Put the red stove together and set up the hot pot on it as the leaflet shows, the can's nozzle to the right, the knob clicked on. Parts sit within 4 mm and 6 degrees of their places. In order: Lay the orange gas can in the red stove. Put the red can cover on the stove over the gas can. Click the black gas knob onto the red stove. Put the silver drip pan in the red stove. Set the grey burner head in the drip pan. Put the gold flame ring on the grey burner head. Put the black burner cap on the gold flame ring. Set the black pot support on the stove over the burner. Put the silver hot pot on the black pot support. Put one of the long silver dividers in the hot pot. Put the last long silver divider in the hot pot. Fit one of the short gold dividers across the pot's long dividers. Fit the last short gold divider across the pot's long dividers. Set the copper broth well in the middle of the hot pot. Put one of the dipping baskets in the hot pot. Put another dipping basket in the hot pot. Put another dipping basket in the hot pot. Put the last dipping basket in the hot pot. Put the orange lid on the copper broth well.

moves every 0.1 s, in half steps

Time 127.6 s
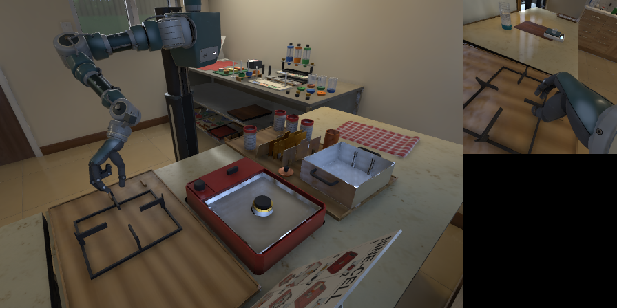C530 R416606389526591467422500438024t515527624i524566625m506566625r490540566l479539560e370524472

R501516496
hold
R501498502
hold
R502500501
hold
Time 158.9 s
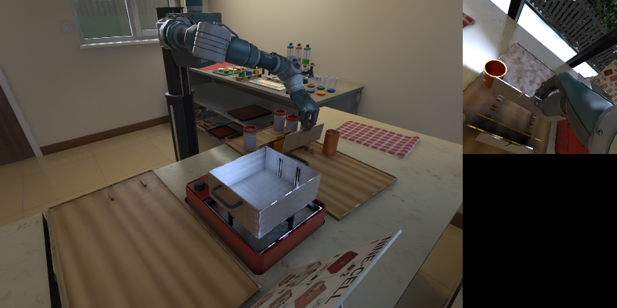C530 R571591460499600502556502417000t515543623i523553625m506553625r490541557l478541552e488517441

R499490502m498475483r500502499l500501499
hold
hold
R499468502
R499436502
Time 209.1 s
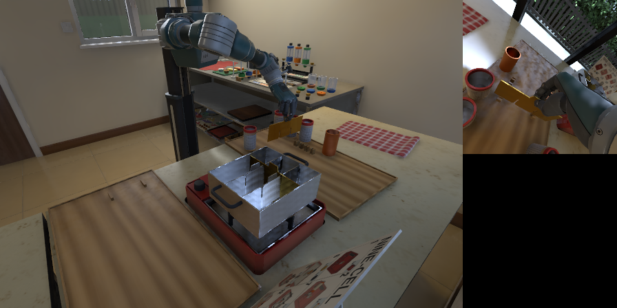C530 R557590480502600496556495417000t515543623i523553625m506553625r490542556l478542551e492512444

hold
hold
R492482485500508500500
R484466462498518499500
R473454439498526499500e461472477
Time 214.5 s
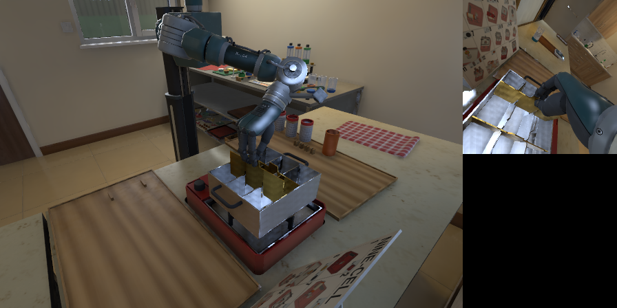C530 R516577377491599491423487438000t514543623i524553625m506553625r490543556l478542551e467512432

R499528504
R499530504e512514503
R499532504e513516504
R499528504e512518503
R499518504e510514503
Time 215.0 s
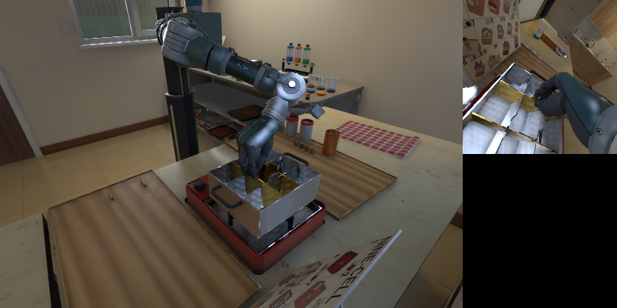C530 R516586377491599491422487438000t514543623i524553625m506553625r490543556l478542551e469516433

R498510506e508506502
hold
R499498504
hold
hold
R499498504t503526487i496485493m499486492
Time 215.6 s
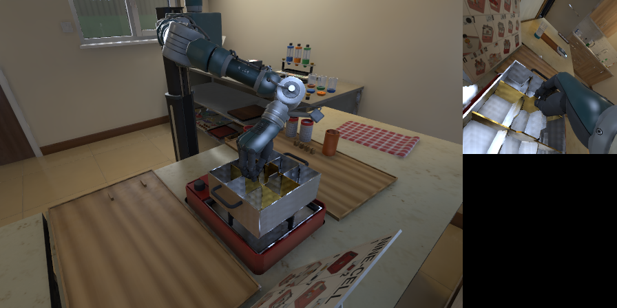C530 R517587377491599491423487438000t515543623i524553625m506553625r490543556l478542551e469516433

Rt499500500i500499500m500499500
Rt500499500i501501500m500501500
Rt501499500i502501500m501501500
Rt501499499i500502499m501502499
Rt500498499i500502499m500502499
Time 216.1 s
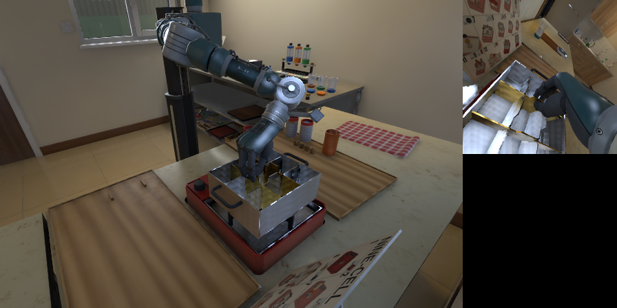C530 R517587377491599491423487438000t515540624i524555626m506556625r490543556l478542551e469516433

Rt500491500i500508500m500508500r500498503l500499503
Rr500497504
Ri500504500m500504500r500498507l501498506
Rt500498501l500499503
R499482504i500499500m500499500r500500504l500500503
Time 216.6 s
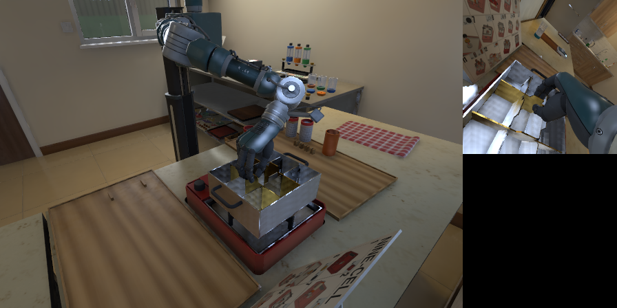C530 R517587377491599491423487438016t515531624i524562625m506562625r490541562l478540556e469516433

R499456504r500500502l500500502
R507436512500496500500t500494500i500507500m500507500r500500502
R522428527500490500500t500488500i500513500m500512500r500500502
R541444547502480501500t500483500i500517500m500517500l500500501
R560476569504472499500t500481500i500518500m500518500e517482505
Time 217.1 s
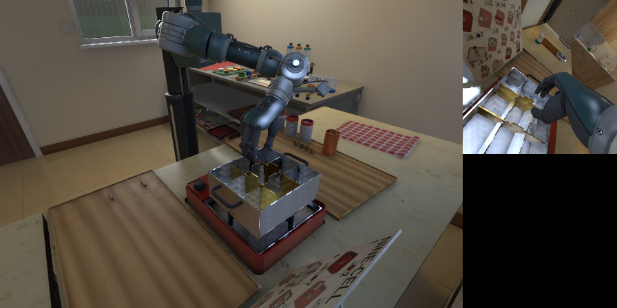C530 R521573382492599490428487432036t515522624i524573625m506573625r490540566l478540558e467509432

R571502580504468499500t500485500i500514500m500514500e525490509
R573512582502466499500i500508500e535498510
R573518581504466501500l501499501
R571520580504466499500
R571520580504466499500
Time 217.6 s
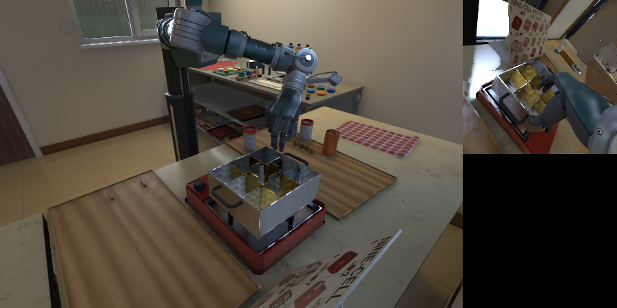C530 R541576403494599492452490413065t514507624i524586625m506587625r490540566l479539559e475509435

R571520580504468499500e547510519
R571522582504468499500e545504523
R571522580502466499500
R571520580502466499500
R571520580504468499500
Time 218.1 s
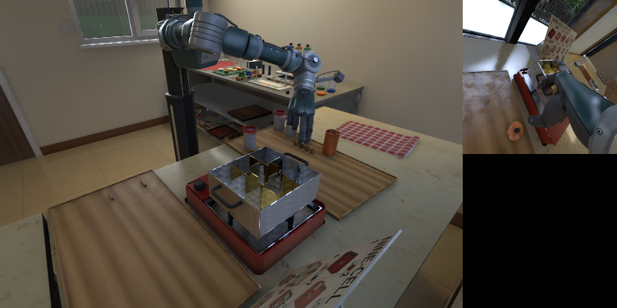C530 R560582424497600493481493402065t514506624i524586625m506587625r490540566l479539559e487511441

R571524580504468499500e549514532
R571522580504466499500e551514535
R571522580504466499500e549514539
R569522579502466499500e549518541
R569522579502468499500
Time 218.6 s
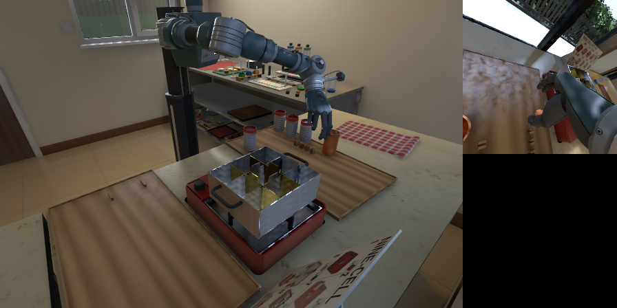C530 R580589445499600496512497401065t514506624i524586625m506587625r490540566l479539559e500515451

R572520578504468499500
R572520578504466499500e544522550
R569522579502466499500e541520553
R559518570502472499500e539518552
R547514555502478499500
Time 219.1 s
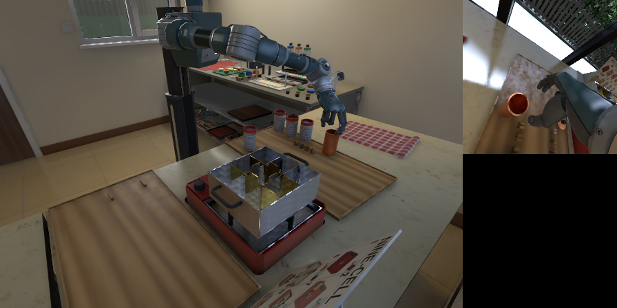C530 R598595465499600499540500408065t514506624i524586625m506587625r490540566l479539559e512520464

R530508533501486498500
R510504515501494498500
R501500504
hold
hold
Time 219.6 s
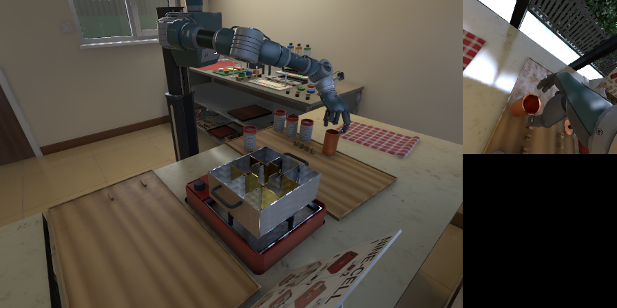C530 R602596469500600500546500411065t514506624i524586625m506587625r490540566l479539559e514522467

hold
hold
R498500501
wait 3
R496512505
R496524507
R498528508
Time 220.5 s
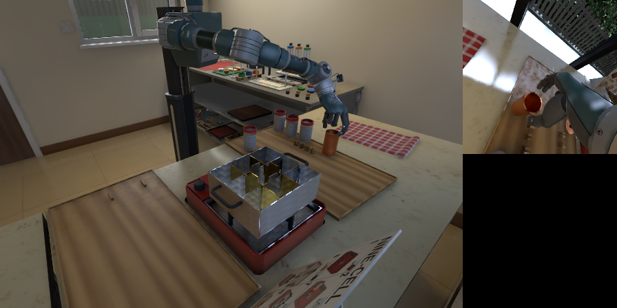C530 R602599469500600500546500411065t514506624i524586625m506587625r490540566l479539559e514523468

R498524506
R499514504
hold
hold
Rt501503500i500497500m500497500
Rt501506500i500495500m500495500
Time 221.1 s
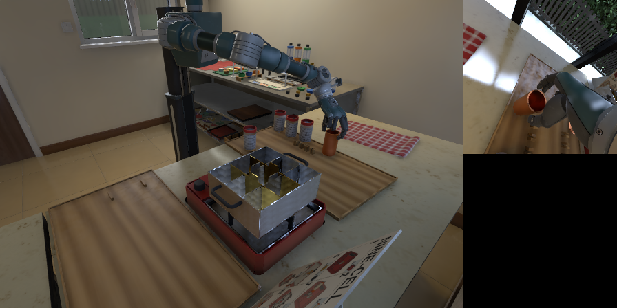C530 R602602470500600500546500411064t515507624i524586625m506586625r490540566l479539559e514526469

hold
Rt500505500i500495500m500495500
Rt500504500i500495500m500495500
Rt500504500i500495500
Rt500499500i500495500m500495500
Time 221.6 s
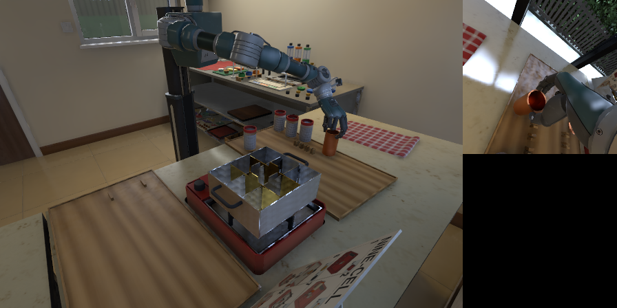C530 R602602470500600500546500411051t515513624i524579626m506578625r490540566l479539559e514526469

Ri499500500m500496500
Rm500496500
Ri500501500m500499500
Rt500510499i500494499m500497499r500500499l500500499
Rt501520497i500490498m500493498r500500497l500500497
Rt501527495i499487498m500489497l501500497
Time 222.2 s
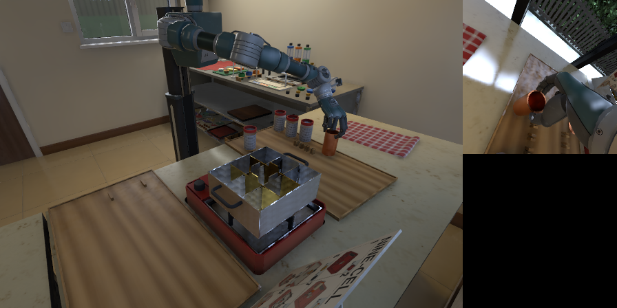C530 R602602470500600500546500411048t515513624i524577625m506575625r490540565l479539558e514526469

Rr500500497
Rt502526496i498486498m500487497r500500497l501501498
Rl501500498
Rr500500497l500500498
Rt503526495r500500497l500500498
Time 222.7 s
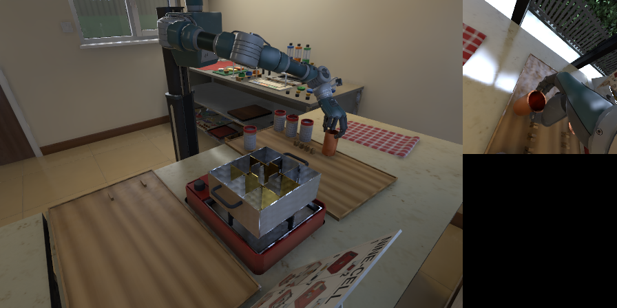C530 R602602470500600500546500411046t514514625i524576625m506574625r490540561l479539555e514526469

R499486502
R499472504r500501497l500501498
R499450502
R496434499e499458489
R485420486500496500500r499501499l500501499e485448471
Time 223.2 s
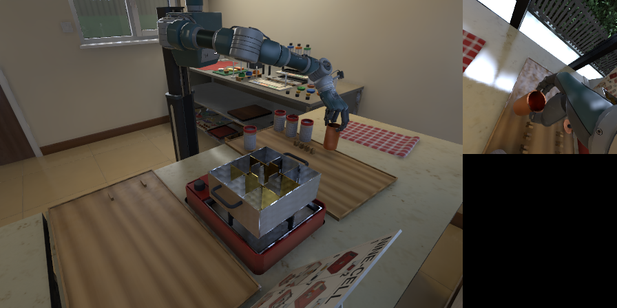C530 R602593470500600500546500411046t515514625i524576625m506574625r490541557l479540552e514520466

R469416469500492500500
R452428449500486500500
R439444435499482502500r500501499l500501499
R434454430501482502500e420468428
R433458427502482501500e418468436
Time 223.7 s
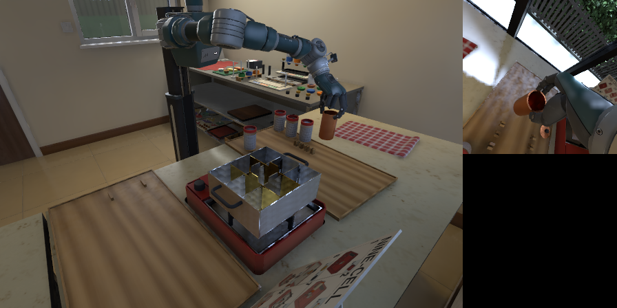C530 R589576455500600500557500418046t515514625i524576625m506574625r490542556l478542551e497508449

R433464427500480500500
R431466427500480500500
R431466427500480500500
R431468427500480500500e409492460
R431470427499482502500e409490469
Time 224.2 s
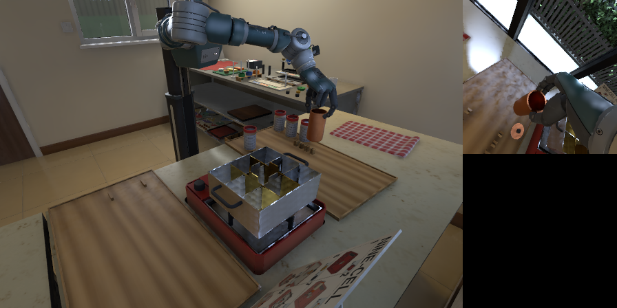C530 R571567435501600500571500430046t515514625i524576625m506574625r490542556l478542551e472503435

R431470427499482502500e411492475
R431470427502480501500e412500480
R430468424502480501500e415504485
R430468424500480500500e420506490
R432468425500480500500e429506495
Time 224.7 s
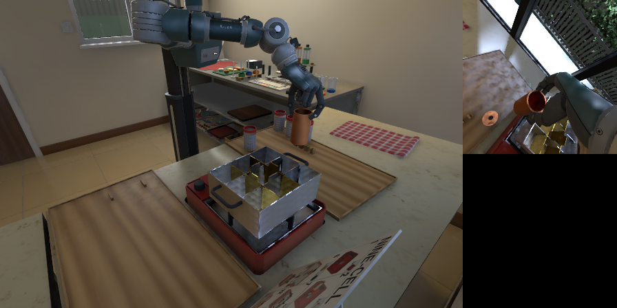C530 R552559414500600500583500444046t515514625i524576625m506574625r490542556l478542551e448503430

R431470427499480502500
R430472424499480502500
R430476424500480500500
R430482424500480500500
R429492426498480499500
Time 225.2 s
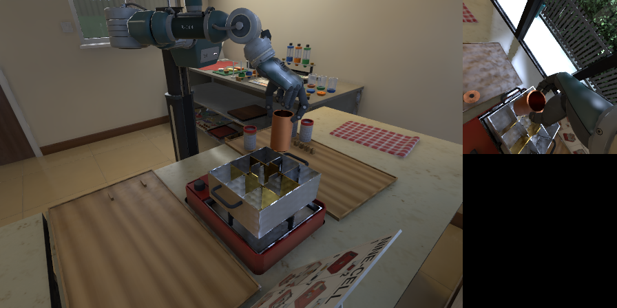C530 R534553393500600501592500460046t515514625i524576625m506574625r490542556l478542551e433506430

R434504432498482501500e477512502
R451522451499486502500e489510501
R473530476e498510499
R490524493e500508500
hold
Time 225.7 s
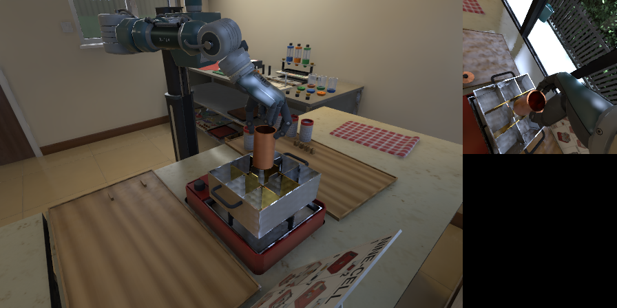C530 R523558381500600500595500469046t515514625i524576625m506574625r490542556l478542551e429509430

hold
R499496504500498500500
hold
hold
hold
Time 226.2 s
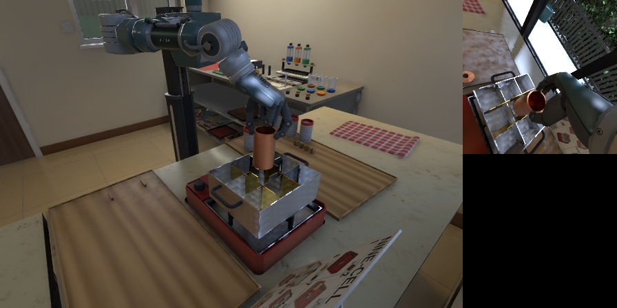C530 R523558381500600500595500470046t515514625i524576625m506574625r490542556l478542551e430509430

hold
hold
R500496506
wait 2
Rt504526495m500488496r500501500
hold
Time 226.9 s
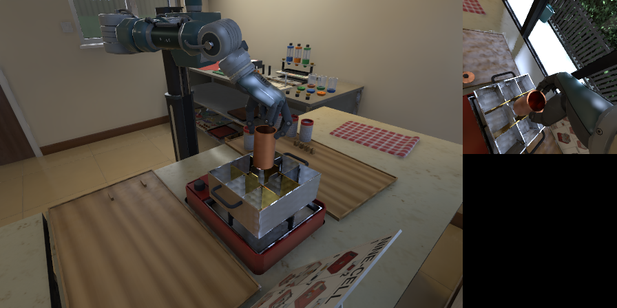C530 R523558381500600500595500470046t516514625i524576625m506574625r490543556l478542551e430509430

R501508502
R504526499504500501500
R505542497506500502500
R502550499t501526495
R499558504
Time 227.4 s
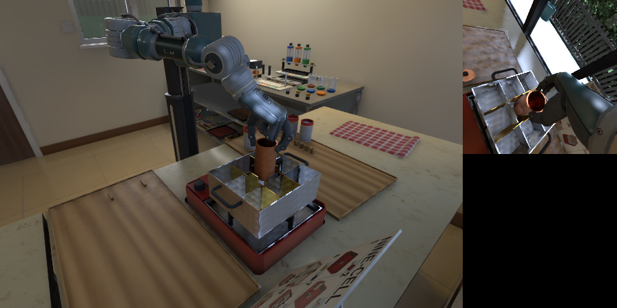C530 R524566380499600503595502470046t517514625i524576625m506574625r490543556l478542551e432511429

R496564505
R497564503
R498558501
R498540501e508510500
hold
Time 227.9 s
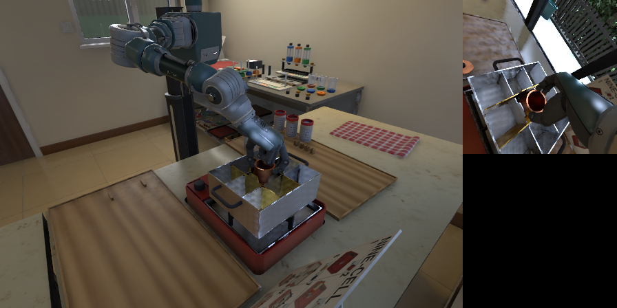C530 R524582380500600503595501470046t517514625i524576625m506573625r490543556l478542551e434516429

R499500504
Rt500526494m500489497
hold
R499502504
R499506504
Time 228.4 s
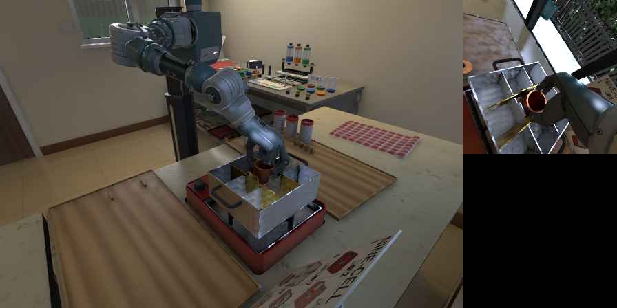C530 R524582380500600503595501470046t515514624i524576625m506573624r490543556l478542551e434516429

R499508504t501513499i499493499m500495499
Rt501500500i500501500m500500501
Rt500499500m500501501
Rt500499500i500502500m500503501
Rt500499500i500503500m500504501
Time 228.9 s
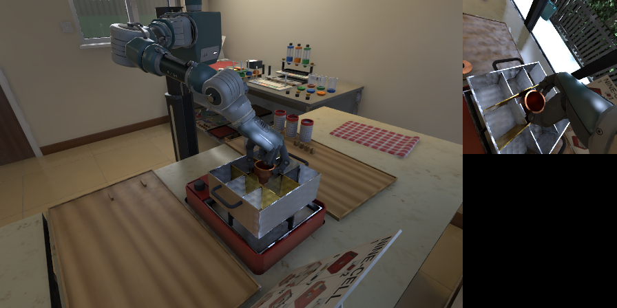C530 R524582380500600502595500470049t516511624i524577625m505573624r490543556l478542551e434516429

Rt500498500i500503500m500505501
Rt500494500i500508500m500515502r500498503l500498503
Ri500508500m501518502r500497504l500499503
Rt500497500m501520502r500498507l501498506
Rm502518501l500500504
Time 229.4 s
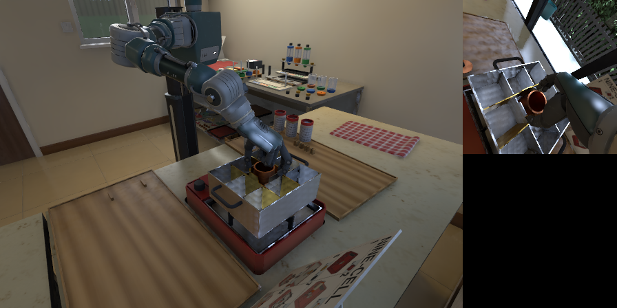C530 R524583380500600503595501470068t515505624i524587625m506591625r490540561l478540555e434516429

Rm501505500r500499503
Rm500496500r500500502l500500502
R498480506m499492500r500500502
R499456504r500500502
R498446520500496500500m500497500r500500502l501500501
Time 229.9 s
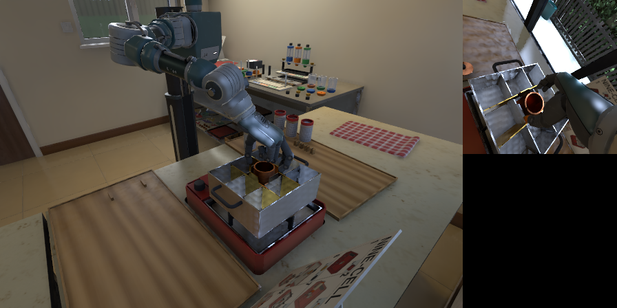C530 R524578380500600503595501470067t515506624i524587625m506588625r490540565l478540558e434515429

R498460553498486499500
R497482584499478498500
R496500603500474500500l500499501
R495512609500472500500
R496518611500472500500
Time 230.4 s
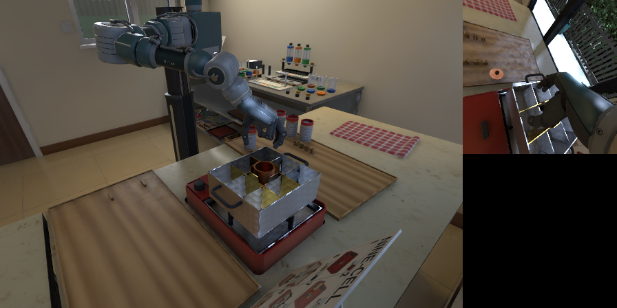C530 R523576404499600501600501491067t515506624i524587625m506587625r490540566l479539559e424514431

R496520611500472500500
R496518611502470499500
R496518611502470499500
R497518609500472500500
R497518609500472500500
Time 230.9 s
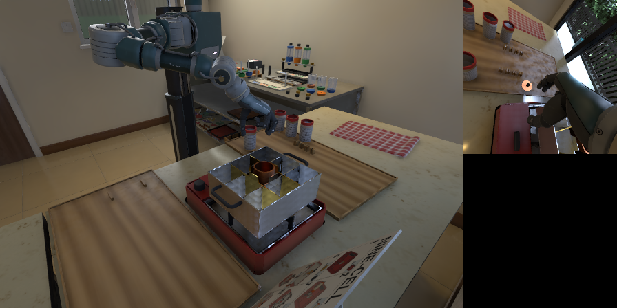C530 R522582433499600501598500518067t515506624i524587625m506587625r490540566l479539559e419516432

R496518611500472500500
R496518611501472498500e512494495
R494520610501470498500e518494495
R495520609500470500500e524502494
R494522610500472500500e533506493
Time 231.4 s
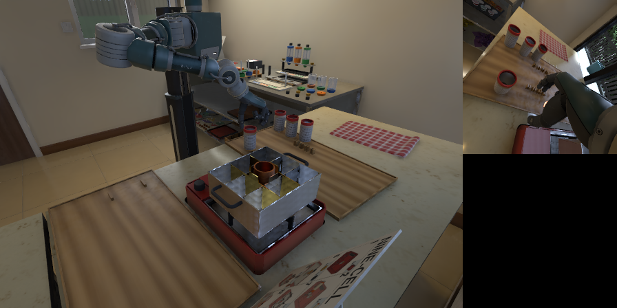C530 R521587461500600500590500543067t515506624i524587625m506587625r490540566l479539559e423516431

R497524609500472500500
R498528605500472500500
R496532590500478500500
R496532565501484498500
R498524539501490498500
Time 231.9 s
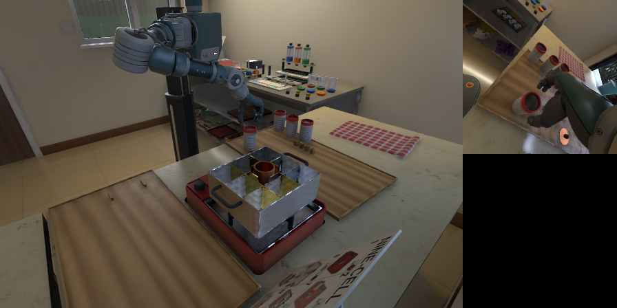C530 R520595484500600500579500561067t515506624i524587625m506587625r490540566l479539559e435519429

R497512518
R498502506
hold
hold
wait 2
R500500500
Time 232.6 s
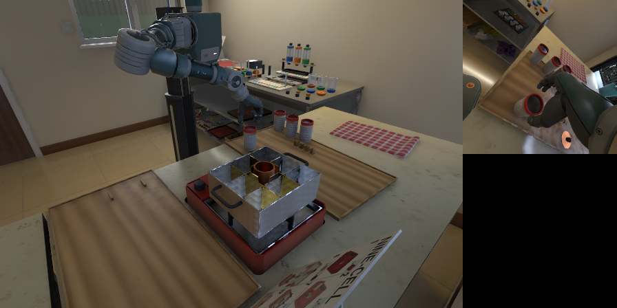C530 R520596484500600500579500561067t515506624i524587625m506587625r490540566l479539559e436520429

hold
hold
hold
R504512499
R507524496
R507528498
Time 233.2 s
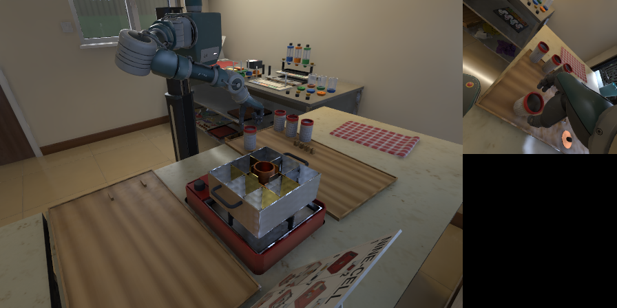C530 R521599483500600500579500561067t515506624i524587625m506587625r490540566l479539559e437521429

R501524502
R499516504
hold
R499498502500500500500
Rt500503500i500497500m500497500
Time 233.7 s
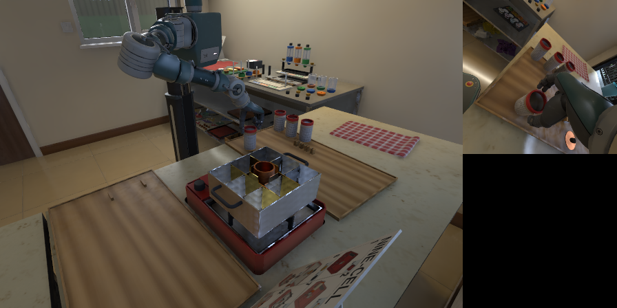C530 R521602483500600500579500561067t515506624i524587625m506587625r490540566l479539559e438522429

Rt500505500i500495500m500495500
Rm500495500
Rt499505500i500495500m500495500
R499500504t499504500i500495500m500495500
Rt500504500i500495500m500495500
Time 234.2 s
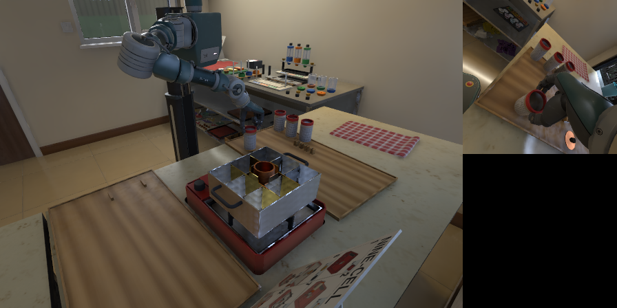C530 R521602483500600500579500561054t515512624i524580625m506581625r490540566l479539559e438522429

Rt500504500i500495500m500495500
Rt500499500i499500500m500495500
Rt500501500i499499500m500499500
Rt501511499i499495499m500497499r500500499l500500499
Rt501521497i499490499m500493498r500500497l501500497
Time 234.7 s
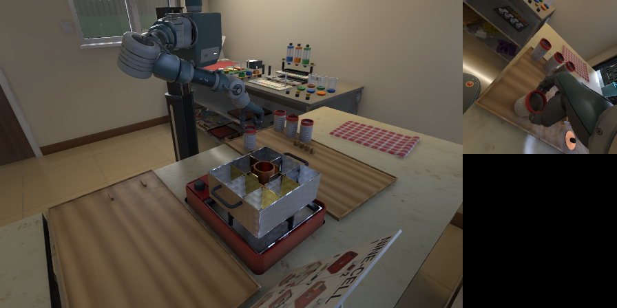C530 R521602483500600500579500561050t515513624i523578625m506577625r490540566l479539559e438522429

Rt502526495i499488498m500489497
Ri499488498r500500497
Rt502525495i499485498m500487497r500500497l501501497
hold
Rr500500497
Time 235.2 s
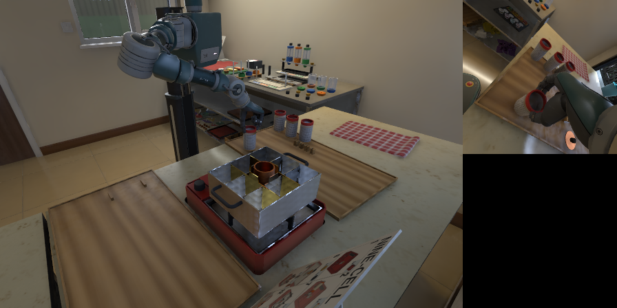C530 R521602483500600500579500561046t515515624i524577626m507576625r490540561l479540555e438522429

Rr500500497l500500498
R501498502
R501486502r500501497l500500498
R500472500
R499458489500506500500
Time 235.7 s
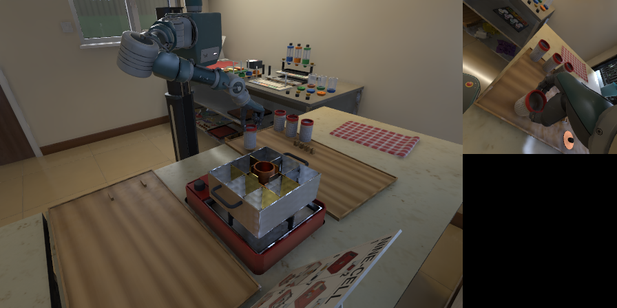C530 R522599483500600500579500561046t515515624i524577626m507576625r491541558l479540552e437521429

R498448470500514500500t502526495r499501499l500501499
R499440444500524500500e451472505
R499438423500532500500
R497442412499536502500r500501499l500501499
R499444408499536502500
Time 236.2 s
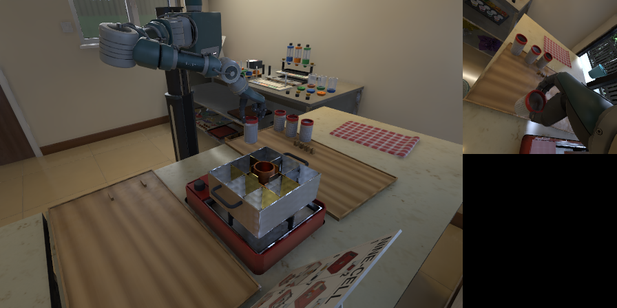C530 R521585466500600501591500541046t515515624i524577626m507576625r490542557l478541551e424515431

R501442407498536499500
R499442408498538499500
R499444408500538500500
R499444408499538502500
R499444408498538501500
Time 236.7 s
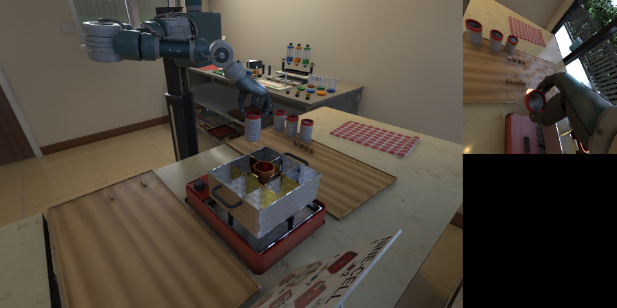C530 R521569441500600501600500508046t515515624i524577626m507576625r490542556l478542551e415513433

R499444408498538499500
R499444408498538499500
R499442408498538499500
R499442408498538501500e511484497
R499444408499536502500e516482496
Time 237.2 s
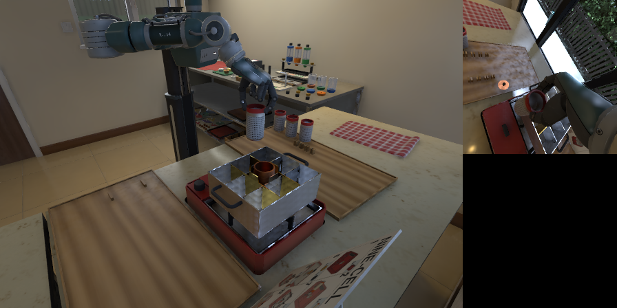C530 R520554415500600500596500473046t515515624i524577626m507576625r490542556l478542551e415511433

R499444408498536499500e522484494
R499444408498538499500e527486493
R499442408498538499500e536480491
R499444408498538501500
R499448408498538501500
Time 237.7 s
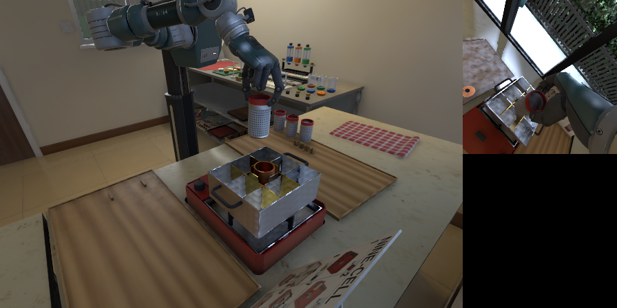C530 R520540389500600501581500442046t515515624i524577626m507576625r490542556l478542551e423506432

R499456408498538499500
R499470408498538499500
R496490410498538501500
R496522416498534501500e553494496
R498554427498530501500e549504497
